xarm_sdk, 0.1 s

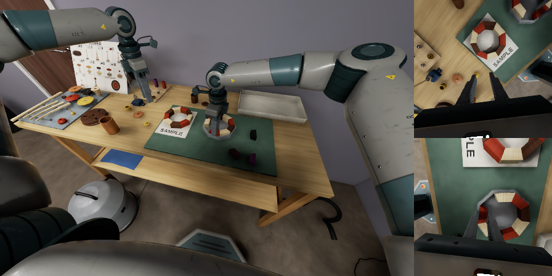R 589 74 49, 0 0 -100, 98 -19 0, 23. L 610 390 174, -1 -1 -100, -65 -76 1, 39. Camera 133 18 520, 64 13 -75, 21 -98 0
right.set_servo_cartesian([588.9, 73.7, 49.1, 179.8, 0.1, 79.2])
right.set_gripper_position(151)
left.set_servo_cartesian([610.0, 389.9, 174.1, 179.4, 0.2, -40.3])
left.set_gripper_position(257)

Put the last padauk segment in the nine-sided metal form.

right.set_servo_cartesian([587.5, 72.8, 46.3, 179.8, 0.0, 79.3])
right.set_gripper_position(0)
left.set_servo_cartesian([609.9, 390.0, 174.1, 179.5, 0.3, -40.3])
